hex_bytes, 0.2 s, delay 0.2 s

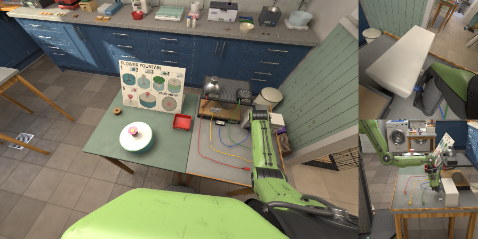R 419 714 382, -26 93 27, 93 32 -20, 0, tips 16 36 105, 19 58 108, 7 45 63, -10 43 57. Base. Camera 745, 0 84 54, 100 0 0

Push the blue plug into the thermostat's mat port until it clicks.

8007FF800800804802FFF800800800800800800800800800800800800800800800
